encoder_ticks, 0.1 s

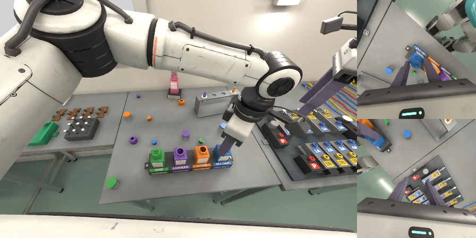R joints 127 65 -113 97 -74 99 -23, 439 -380 221, 0 0 -100, 80 -60 0, 58. L joints 108 -14 -102 81 110 -78 145, 346 -147 114, 1 1 -100, -81 59 0, 47. Torso joints 371. Base. Camera 147 3 485, 64 3 -77, 4 -100 0
3488,2784,766,3152,1207,3172,1788,58,3274,1885,889,2969,3296,1162,3703,47,371,0,0,2048

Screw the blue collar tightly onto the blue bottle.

3489,2784,766,3152,1207,3172,1788,58,3279,1888,884,2973,3305,1173,3832,18,371,0,0,2048
